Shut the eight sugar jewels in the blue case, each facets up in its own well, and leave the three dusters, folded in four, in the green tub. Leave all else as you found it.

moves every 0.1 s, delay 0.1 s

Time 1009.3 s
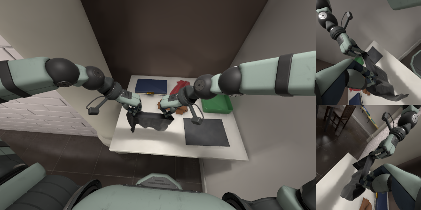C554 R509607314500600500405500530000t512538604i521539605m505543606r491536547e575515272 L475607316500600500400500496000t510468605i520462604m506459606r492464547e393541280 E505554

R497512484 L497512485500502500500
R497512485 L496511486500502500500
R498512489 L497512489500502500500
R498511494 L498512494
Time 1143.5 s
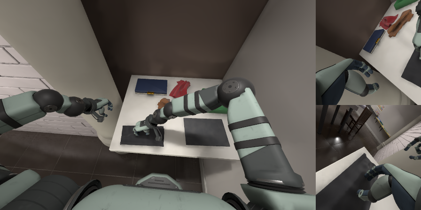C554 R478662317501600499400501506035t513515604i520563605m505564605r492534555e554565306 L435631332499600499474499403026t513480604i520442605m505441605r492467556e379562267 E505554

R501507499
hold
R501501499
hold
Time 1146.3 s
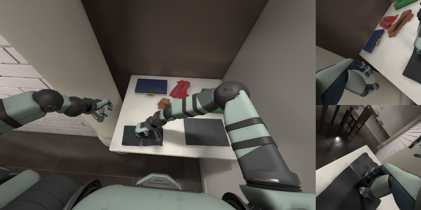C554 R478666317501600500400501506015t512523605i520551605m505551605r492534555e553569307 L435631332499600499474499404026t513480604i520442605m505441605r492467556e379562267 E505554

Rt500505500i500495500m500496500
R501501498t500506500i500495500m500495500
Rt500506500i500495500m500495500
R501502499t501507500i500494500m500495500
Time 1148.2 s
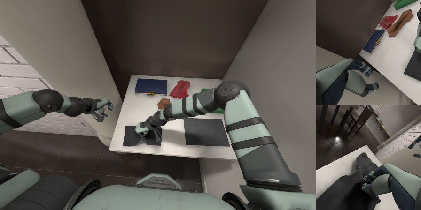C554 R478665317500600500400500506000t512530605i520541605m506543606r492535549e553568307 L435631332499600499474499403026t513480604i520442605m505441605r492467556e379562267 E505554

R501495498r500501499
R501491498
R501489499501500500500
R500489499
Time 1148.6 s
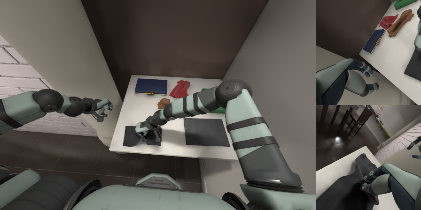C554 R478663317501600500400501506000t512530605i520542605m506543605r492536547e553567306 L435631332499600499474499403026t513480604i520442605m505441605r492467556e379561267 E505554

R500488499
R501486499
R501484499
R501483499
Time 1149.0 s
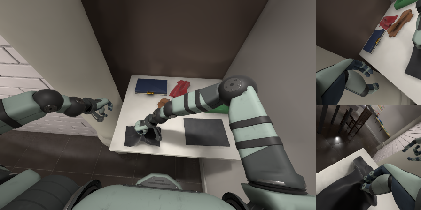C554 R478658317501600500400501506000t512530605i520542605m506543605r492536547e554562306 L435631332499600499474499403026t513480604i520442605m505441605r492467556e379562267 E505554

R501483499
R501483499
R501483499
R501483499
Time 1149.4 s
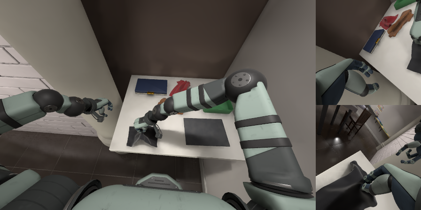C554 R478651317501600500400501506000t512530605i520542605m506543605r492536547e555557305 L435631332499600499474499403026t513480604i520442605m505441605r492467556e379562267 E505554

R501483499
R501482499
R501482499
R501482499
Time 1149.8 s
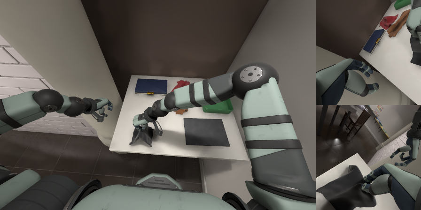C554 R478643317501600500400501506000t512530605i520542605m506543605r492536547e556551303 L435631332499600499474499403026t513480604i520442605m505441605r492467556e379562267 E505554

R501483499e504492497
R501483498e504493497
R500485498
R501488499
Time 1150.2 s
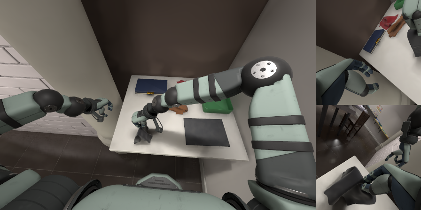C554 R478636317501600500400501506000t512530605i520542605m506543605r492536547e558546301 L435631332499600499474499403026t513480604i520442605m505441605r492467556e379562267 E505554

R501492499
hold
hold
hold
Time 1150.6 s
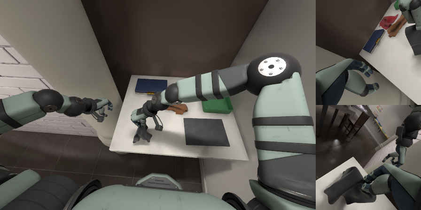C554 R478633317501600500400501506000t512530605i520542605m506543605r492536547e559544300 L435631332499600499474499403026t513480604i520442605m505441605r492467556e379562267 E505554

hold
hold
hold
hold
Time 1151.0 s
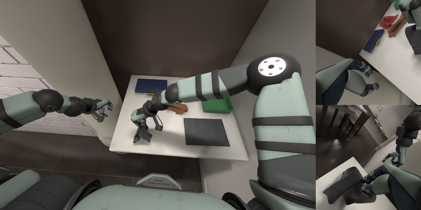C554 R478633317501600500400501506000t512530605i520542605m506543605r492536547e559544300 L435631332499600499474499403026t513480604i520442605m505441605r492467556e379562267 E505554

hold
R501499499
hold
Re494495498
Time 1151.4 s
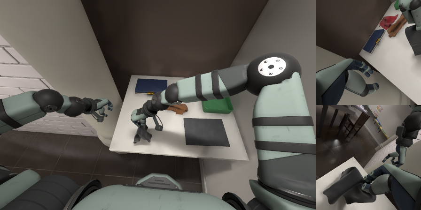C554 R478633317501600500400501506000t512530605i520542605m506543605r492536547e559544300 L435631332499600499474499403026t513480604i520442605m505441605r492467556e379562267 E505554

Re485485494
Re478480491
R500500498e476481490
Re474484489
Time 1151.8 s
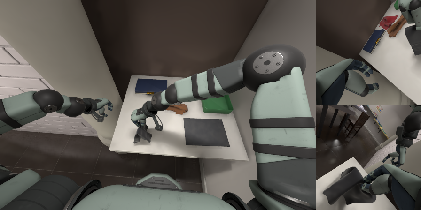C554 R478633317501600500400501506000t512530605i520542605m506543605r492536547e553539298 L435632332499600499474499404026t513480604i520442605m505441605r492467556e379562267 E505554

Re473486488
Re473489488
R502499499e481494492
hold
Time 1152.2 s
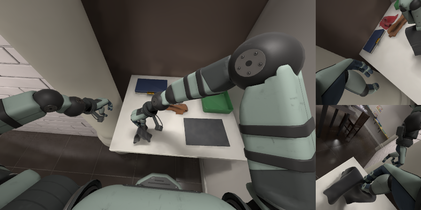C554 R478632317501600501400501506000t512530605i520542605m506543605r492536547e542531292 L435631332499600499474499403026t513480604i520442605m505441605r492467556e379561267 E505554

hold
hold
hold
hold
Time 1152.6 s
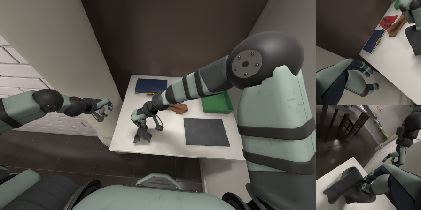C554 R478632317501600500400501506000t512530605i520542605m506543605r492536547e540531291 L435631332499600499474499404026t513480604i520442605m505441605r492467556e379561267 E505554

hold
hold
hold
hold
hold
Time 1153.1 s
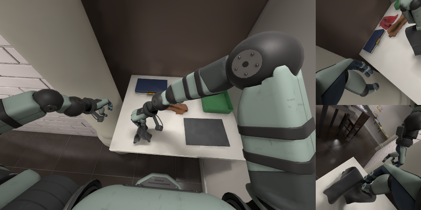C554 R478632317501600500400501506000t512530605i520542605m506543605r492536547e540531291 L435631332499600499474499403026t513480604i520442605m505441605r492467556e379561267 E505554

hold
hold
hold
hold
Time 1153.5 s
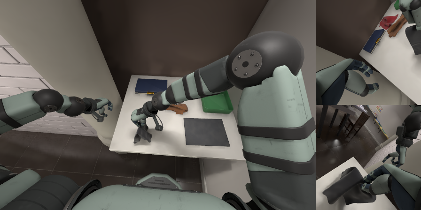C554 R478632317501600500400501506000t512530605i520542605m506543605r492536547e540531291 L435631332499600499474499403026t513480604i520442605m505441605r492467556e379561267 E505554

hold
hold
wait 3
R505499500500502500500
R509499501500504500500
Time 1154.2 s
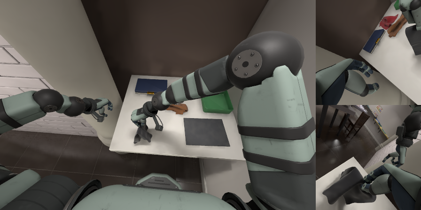C554 R478632317501600500400501506000t512530605i520542605m506543605r492536547e540531291 L435631332499600499474499403026t513480604i520442605m505441605r492467556e379561267 E505554

R515499502500507500500
R519498503500509500500
R524498504500512500500
R527498505500514500500
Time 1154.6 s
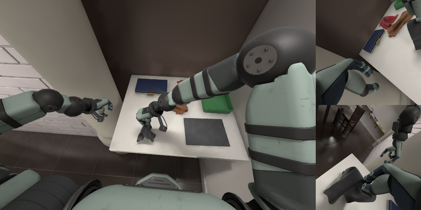C554 R485632318501600500402501518000t512530605i520542605m506543605r492536547e544529291 L435631332499600499474499403026t513480604i520442605m505441605r492467556e379561267 E505554

R529498505500515500500
R529497505500515500500
R529498505500514500500
R529498506500515500500
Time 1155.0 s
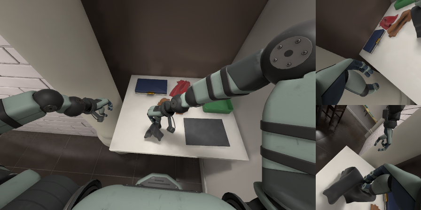C554 R497631321500600500408501540000t512530605i520541605m506543606r492536547e551526289 L435631332499600499474499404026t513480604i520442605m505441605r492467556e379561267 E505554

R529498506500515500500
R529498505500514500500
R529498505501515500500
R529498506501515500500
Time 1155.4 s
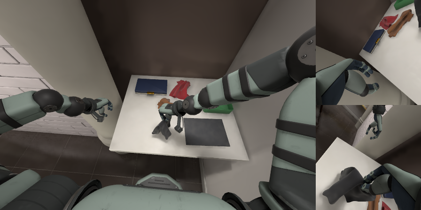C554 R510631324500600500419500559000t512530605i520541605m506543606r492536547e558523287 L435631332499600499474499403026t513480604i520442605m505441605r492467556e379562267 E505554

R529498506500515500500
R529498506500515499500
R529498505500514499500
R529499504500514500500
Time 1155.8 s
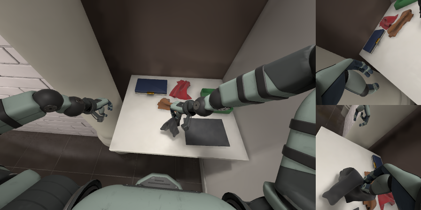C554 R522630327501600500435500576000t511530605i520541605m506543606r492536547e563521284 L435631332499600499474499403026t513480604i520442605m505441605r492467556e378562267 E505554

R530499504500513500500
R531499504500513500500
R532500504500512500500
R532501504500512500500
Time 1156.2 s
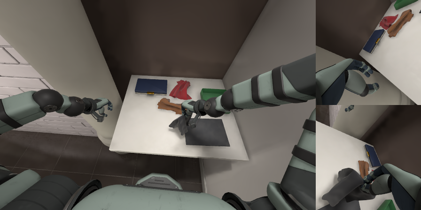C554 R535630329500600500452500587000t511530605i520541605m506543606r492536547e568520281 L435631332499600499474499403026t513480604i520442605m505441605r492467556e378562267 E505554

R532500504500512500500
R532500503501511500500
R532500503501511500500
R531500503500512499500
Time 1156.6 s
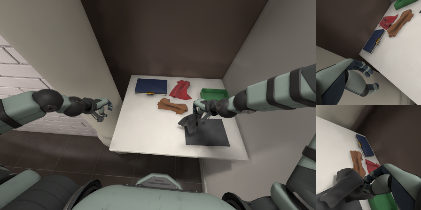C554 R549630331500600500468500595000t510531605i520540605m506543606r492536547e575520279 L435631332499600499474499403026t513480604i520442605m505441605r492467556e378562267 E505554

R531500504500512499500
R531501504500511500500
R532501503500512500500
R532500503500512500500
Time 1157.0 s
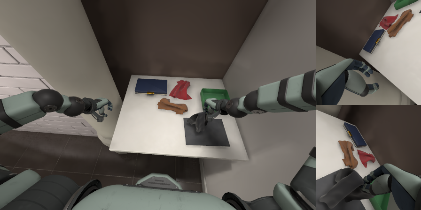C554 R563631333500600500485500599000t510531605i520540605m506544606r492536547e579521277 L435631332499600499474499403026t513480604i520442605m505441605r492467556e378562267 E505554

R530500504500510500500
R529501504500509500500
R527502504500507500500
R525503505501506500500
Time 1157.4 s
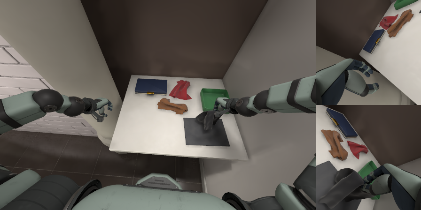C554 R576631335500600500500500600000t510531605i520540605m506544606r492536547e583522276 L435631332499600499474499403026t513480604i520442605m505441605r492467556e378562267 E505554

R523503505501504500500
R522503505500503500500
R520504505500502500500
R520504506500502500500
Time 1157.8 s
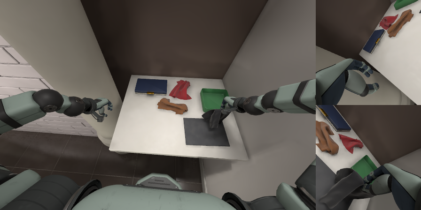C554 R586633338500600500506500600000t510531605i520540605m506544606r492536547e588525276 L435631332499600499474499403026t513480604i520442605m505441605r492467556e378562267 E505554

R519504508500502500500
R515504510501502500500
R512504512
R509504514502501499500
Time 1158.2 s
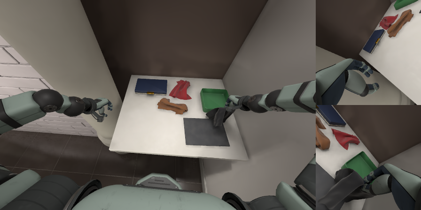C554 R593635342500600500509500600000t510531605i520540605m506544606r492536547e591528277 L435631332499600499474499403026t513480604i520442605m505441605r492467556e378562267 E505554

R505503517
R502504519503500500500
R502505519503500500500
R502505519503500500500
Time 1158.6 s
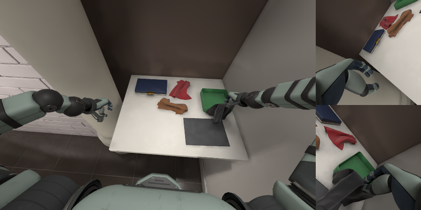C554 R595637350501600504509496600000t509531605i520539605m506544606r492536547e591533281 L435631332499600499474499403026t513480604i520442605m505441605r492467556e378562267 E505554

R502504519503500500500
R502505519503500500500
R502505519503500499500
R502505518503500499500
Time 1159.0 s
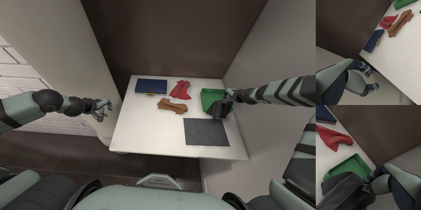C554 R596639360501600507509493599000t510531605i520539605m506544606r492536547e590538286 L435631332499600499474499403026t513480604i520442605m505441605r492467556e378562267 E505554

R502505516503500500500
R502504513503500500500
R501503509
R501501506502500500500
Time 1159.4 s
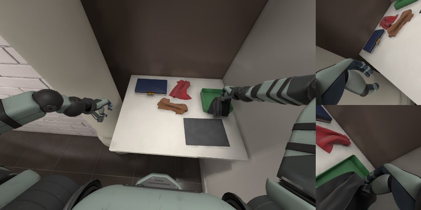C554 R597642367501599511509489599000t509531605i520539605m506544606r492536547e589544290 L435631332499600499474499403026t513480604i520442605m505441605r492467556e378562266 E505554

hold
R500500500
R500500499
hold
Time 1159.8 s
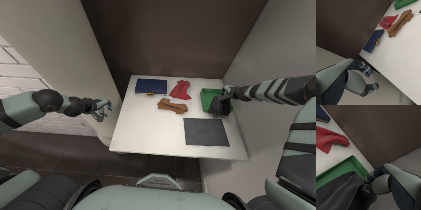C554 R597642368501599512509488599000t509531605i520539605m506544606r492536547e589545290 L435631332499600499474499403026t513480604i520442605m505441605r492467556e378562267 E505554

hold
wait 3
R500500501
R501501503
R501502503
